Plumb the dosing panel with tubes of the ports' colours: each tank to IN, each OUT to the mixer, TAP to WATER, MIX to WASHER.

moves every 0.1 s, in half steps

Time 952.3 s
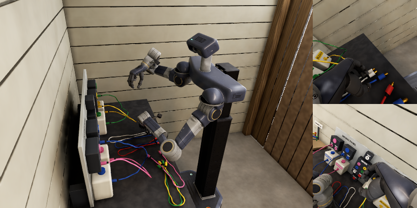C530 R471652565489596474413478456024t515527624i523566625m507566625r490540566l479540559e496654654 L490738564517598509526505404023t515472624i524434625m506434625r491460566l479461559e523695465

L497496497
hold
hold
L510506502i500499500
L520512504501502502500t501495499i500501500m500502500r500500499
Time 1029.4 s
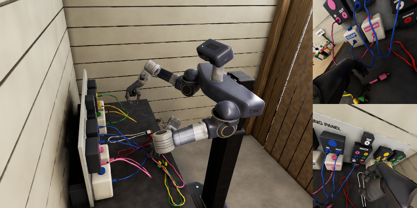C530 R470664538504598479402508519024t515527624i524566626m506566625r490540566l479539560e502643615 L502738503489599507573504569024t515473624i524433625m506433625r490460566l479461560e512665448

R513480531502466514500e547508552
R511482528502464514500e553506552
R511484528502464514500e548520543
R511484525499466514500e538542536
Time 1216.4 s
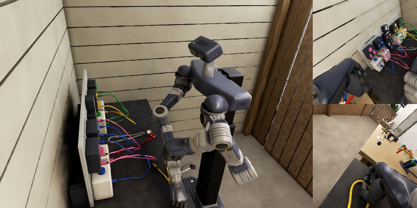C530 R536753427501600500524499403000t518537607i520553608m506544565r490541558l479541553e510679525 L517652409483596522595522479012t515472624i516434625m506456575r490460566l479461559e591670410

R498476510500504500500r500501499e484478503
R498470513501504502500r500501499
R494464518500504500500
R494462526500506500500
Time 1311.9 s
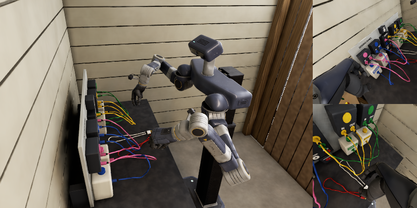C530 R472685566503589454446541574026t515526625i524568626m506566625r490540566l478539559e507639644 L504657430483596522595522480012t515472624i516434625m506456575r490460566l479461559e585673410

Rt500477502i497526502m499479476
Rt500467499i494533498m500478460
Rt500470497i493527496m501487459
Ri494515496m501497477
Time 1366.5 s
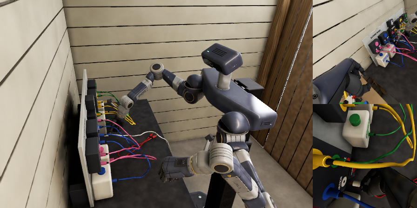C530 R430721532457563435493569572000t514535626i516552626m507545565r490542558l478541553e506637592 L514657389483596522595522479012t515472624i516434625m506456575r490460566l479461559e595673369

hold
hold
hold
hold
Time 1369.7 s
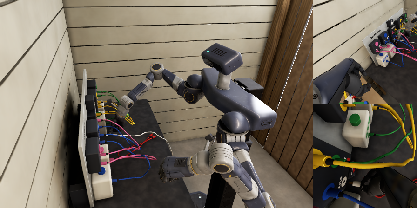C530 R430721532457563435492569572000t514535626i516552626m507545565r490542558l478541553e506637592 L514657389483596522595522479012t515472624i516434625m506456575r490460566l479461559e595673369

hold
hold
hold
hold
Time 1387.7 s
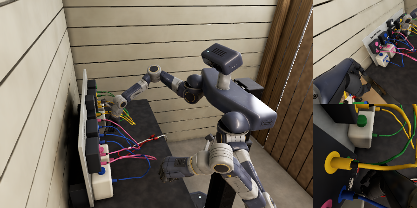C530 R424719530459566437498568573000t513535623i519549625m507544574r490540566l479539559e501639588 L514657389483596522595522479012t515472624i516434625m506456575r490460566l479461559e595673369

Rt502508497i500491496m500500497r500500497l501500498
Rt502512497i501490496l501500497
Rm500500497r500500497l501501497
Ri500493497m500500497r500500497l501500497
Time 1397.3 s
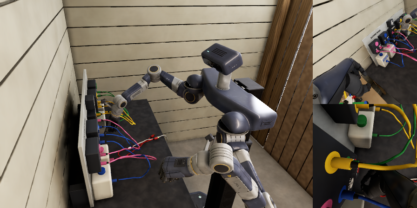C530 R424719530460566437498568573000t513539623i518550625m507544568r490541560l478540555e501639588 L514657389483596522595522479012t515472624i516434625m506456575r490460566l479461559e595673369

hold
hold
hold
hold
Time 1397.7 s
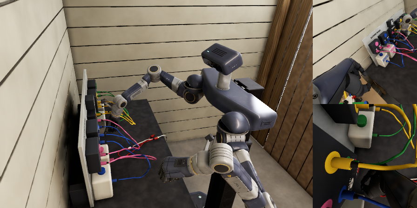C530 R424719530460566437498568573000t513539623i518550625m507544568r490541560l478540555e501639588 L514657389483596522595522479012t515472624i516434625m506456575r490460566l479461559e595673369

hold
hold
hold
hold
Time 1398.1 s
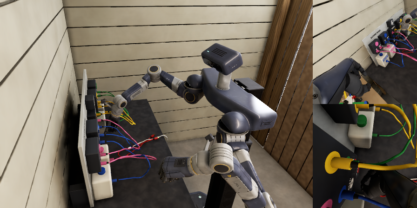C530 R424719530460566437498568573000t513539623i518550625m507544568r490541560l478540555e501639588 L514657389483596522595522479012t515472624i516434625m506456575r490460566l479461559e595673369

hold
hold
hold
hold
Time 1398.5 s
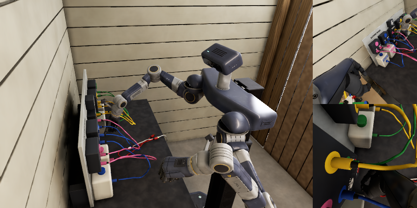C530 R424719530460566437498568573000t513539623i518550625m507544568r490541560l478540555e501639588 L514657389483596522595522479012t515472624i516434625m506456575r490460566l479461559e595673369

hold
hold
hold
hold
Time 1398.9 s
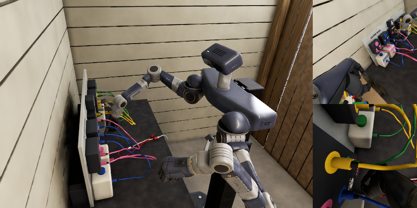C530 R424719530460566437498568573000t513539623i518550625m507544568r490541560l478540555e501639588 L514657389483596522595522479012t515472624i516434625m506456575r490460566l479461559e595673369

hold
hold
hold
hold
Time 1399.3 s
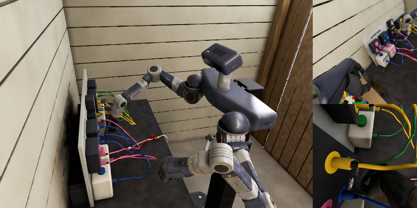C530 R424719530460566437498568573000t513539623i518550625m507544568r490541560l478540555e501639588 L514657389483596522595522479012t515472624i516434625m506456575r490460566l479461559e595673369

hold
hold
hold
hold
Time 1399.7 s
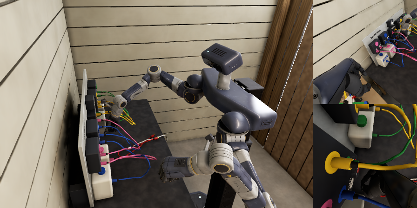C530 R424719530460566437498568573000t513539623i518550625m507544568r490541560l478540555e501639588 L514657389483596522595522479012t515472624i516434625m506456575r490460566l479461559e595673369

hold
hold
hold
hold
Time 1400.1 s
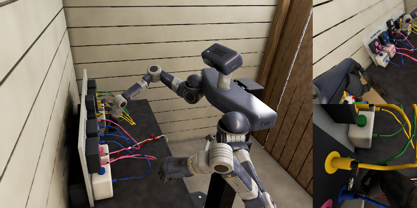C530 R424719530460566437498568573000t513539623i518550625m507544568r490541560l478540555e501639588 L514657389483596522595522479012t515472624i516434625m506456575r490460566l479461559e595673369

hold
hold
hold
hold
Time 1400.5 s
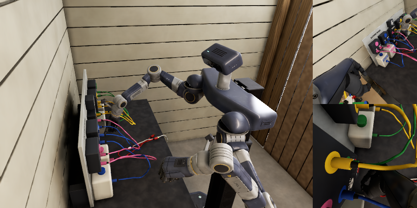C530 R424719530460566437498568573000t513539623i518550625m507544568r490541560l478540555e501639588 L514657389483596522595522479012t515472624i516434625m506456575r490460566l479461559e595673369

hold
hold
hold
hold
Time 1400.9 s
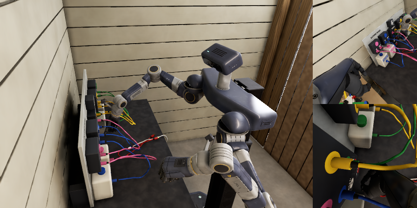C530 R424719530460566437498568573000t513539623i518550625m507544568r490541560l478540555e501639588 L514657389483596522595522479012t515472624i516434625m506456575r490460566l479461559e595673369

hold
hold
hold
hold
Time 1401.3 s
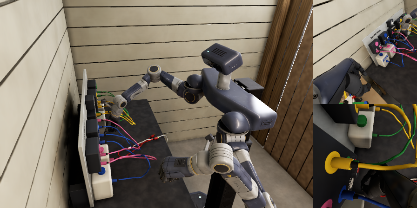C530 R424719530460566437498568573000t513539623i518550625m507544568r490541560l478540555e501639588 L514657389483596522595522479012t515472624i516434625m506456575r490460566l479461559e595673369

hold
hold
hold
hold
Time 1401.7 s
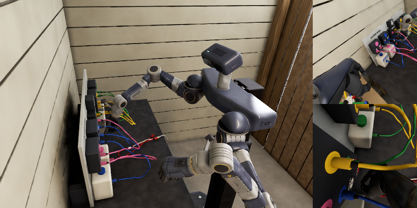C530 R424719530460566437498568573000t513539623i518550625m507544568r490541560l478540555e501639588 L514657389483596522595522479012t515472624i516434625m506456575r490460566l479461559e595673369

hold
hold
hold
R508502501
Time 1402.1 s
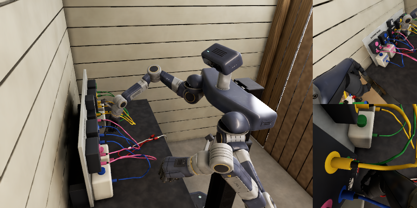C530 R424719530460566437498568573000t513539623i518550625m507544568r490541560l478540555e501639588 L514657389483596522595522479012t515472624i516434625m506456575r490460566l479461559e595673369

R514506501498500501500
R523510502e505496506
R533514501498502504500e509488508
R541514502500502506500
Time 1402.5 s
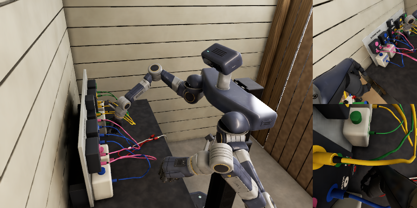C530 R429722530458565437497569572000t513539623i518550625m507544568r490541560l478540555e503638589 L514657389483596522595522479012t515472624i516434625m506456575r490460566l479461559e595673369

R549516505501500504500
R556516507
R562516508503498500500e523514530
R566512509506498500500e526522533
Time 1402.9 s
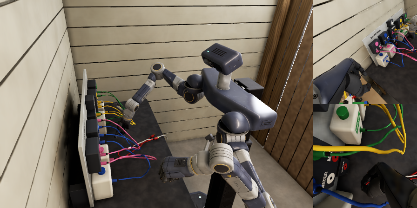C530 R441726531457565437495568574000t513539623i518550625m507544568r490541560l478540555e507638594 L514657389483596522595522479012t515472624i516434625m506456575r490460566l479461559e595673369

R573510514508500501500e529524533
R580510516513500500500t502500500i499500500m500500501r500500501l501500501e531538534
R584508518513502497500t501496500i499506501m500500504r500500502l501499503e541564541
R585506522513502494500t501493501i498512501m500500506l501499504e545576540
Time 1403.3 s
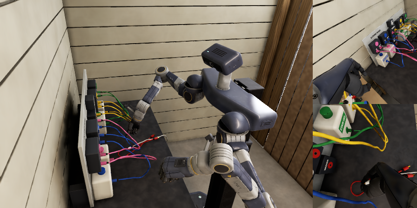C530 R459728535458571444497561579000t514537623i517553625m507544571r490541562l479539557e515647603 L514657389483596522595522479012t515472624i516434625m506456575r490460566l479461559e595674369

R583504526513502491500t501495501i499510501r500500502l500499504e549574532
R583506529512502487500t500493501i498511500r500500502l500500502e550566528
R584506531511500485500t501496500i499505500r500500502l500500501e556566523
R582506535510496481500t500493500i499507500r500500502e564568519
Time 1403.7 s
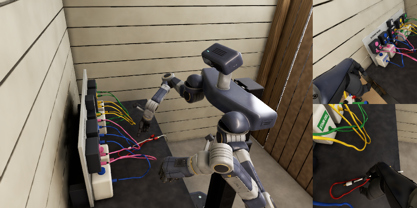C530 R475729541463579451502554584009t514530624i516564625m507544574r490541564l478539559e528662609 L514657389483596522595522479012t515472624i516434625m506456575r490460566l479461559e595674369

R581506536509496477500t500496500i499503500e564556516
R579508537509496477500t500493500i499507500e553522515
R578508539510494478500t500497500i499503500r500499501
R578510539510494478500t501492500i500508500
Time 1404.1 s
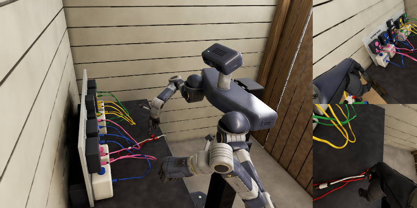C530 R495731550481588456508546588018t514524624i515570626m507544574r490540566l479539559e540668613 L514657389483596522595522479012t515472624i516434625m506456575r490460566l479461559e595673369

R576510540512494477500t500497500i500503500
R575510541512492477500t500492500i500508500e533472511
R570512542513492478500e530472511
R564514540513492481500e525474508
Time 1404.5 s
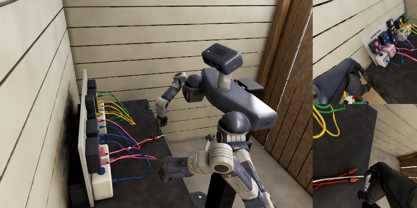C530 R512734559498593464510536593030t514516624i515578626m507544574r490540566l479539559e549662616 L514657389483596522595522479012t515472624i516434625m506456575r490460566l479461559e595673369

R557516538513494484500e525480508
R547518533511494488500e518484503
R536518530511494491500
R523514520508496493500
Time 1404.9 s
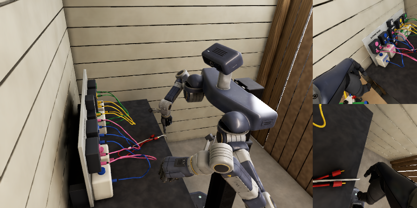C530 R521738566507596472508528596031t514515624i515578626m507544574r490540566l479539559e553658617 L514657389483596522595522479012t515472624i516434625m506456575r490460566l479461559e595673369

R513510512505498496500
R507506505
hold
hold
hold
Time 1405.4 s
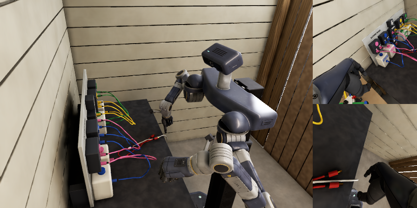C530 R522739567509596473508526596031t514515624i515578626m507544574r490540566l479539559e554659617 L513657389483596522595522479012t515472624i516434625m506456575r490460566l479461559e595673369

R501506502500492503500t501502500i501498499
R503512503501484504500t501506500i501493499m500500499r500500499l500500499
R504518505502476509500t500503500i500496500m499500500r500501500l501500500
R504526505503470513500t500508500i500493500r500501500
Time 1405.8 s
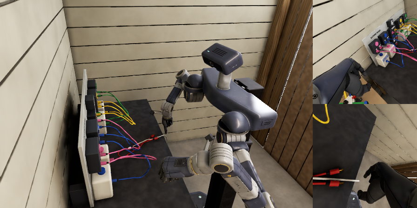C530 R522742568508596475496526597025t515519624i515574625m506544574r490540565l479539559e554658617 L514657389483596522595522479012t515472624i516434625m506456575r490460566l479461559e595673369

R504530505503472513500t500503500i500497500r500500501l500500501
R503532503502478509500t500503500i500496500
R500532503501488504500t500503500i500496500e490510498
R500528503t500503500
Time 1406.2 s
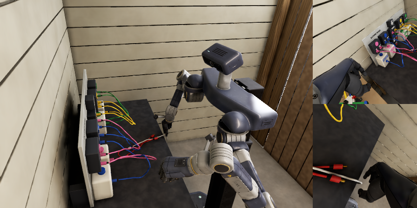C530 R522749569506597477479523595019t515523624i516570625m506544574r490540566l478539560e555659617 L514657389483596522595522479012t515472624i516434625m506456575r490460566l479461559e595673369

R501526502t500504500i499497500
R504526502t500501500i500498500
R503526503t500506499i500494499m501500498r500500498l501500498
R501524502t500501500i500499500m501500500r500500499l501500500
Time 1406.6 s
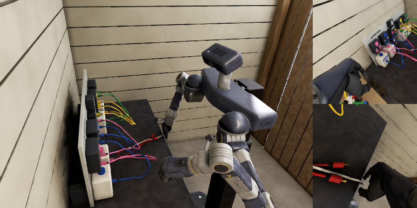C530 R523755569506597477479523595014t515527624i516566625m506544574r490540566l478539560e554663617 L514657389483596522595522479012t515472624i516434625m506456575r490460566l479461559e595673369

R500518500t500505499i500495499m500500499r500500499l500500499
R501512502t500500501i499500500m500500501r500500501l500500501
Rt500499501i500502501
Rm500500501
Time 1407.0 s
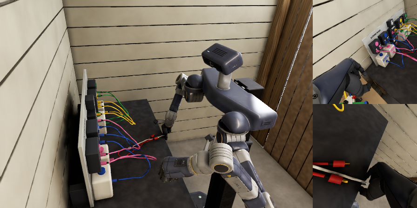C530 R522758569506597477479523595011t515529624i515565625m506543573r490540566l479539560e554665616 L513657389483596522595522479012t515472624i516434625m506456575r490460566l479461559e595673369

Rt500504500i500497500
Rt500506500i500494500
Rt500506500i500494500
Rt500505500i501495500
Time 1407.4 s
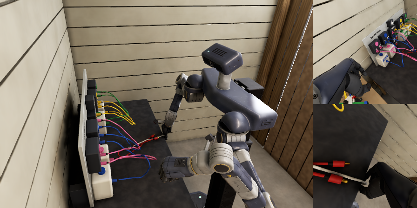C530 R522758569506597477479523595005t515533625i515561626m506543574r490540566l479539560e554665616 L514657389483596522595522479012t515472624i516434625m506456575r490460566l479461559e595673369

Rt500505500i501494500
Rt500505500i501494500
Rt500505500i501494500
Rt500505500i501494500
